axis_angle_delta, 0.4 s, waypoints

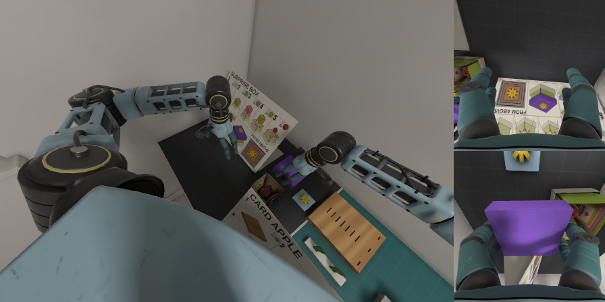R 463 -47 124, 8 19 -98, -93 38 0, 97, tips 18 -57 132, 19 57 133, -19 55 133, -19 -56 133. L 395 233 191, 0 0 -100, 34 94 0, 112, tips 19 66 131, 19 -66 131, -19 -66 131, -19 66 131. Base. Camera 114 37 665, 46 28 -84, 52 -86 0

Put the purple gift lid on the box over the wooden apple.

right position: -7.1 3.1 -0.4; rotation: 0.95 0.31 -0.01 5.7; gripper: 8.2; thumb: 0.0 0.6 0.1; index: 0.0 -1.0 0.2; middle: 0.0 -0.9 0.1; ring: 0.0 0.8 0.2
left position: 0.0 0.0 0.0; rotation: 1.00 0.05 0.03 0.1; thumb: 0.0 0.0 0.0; index: 0.0 0.0 0.0; middle: 0.0 0.0 0.0; ring: 0.0 0.0 0.0
base: 0.0 0.0 0.0
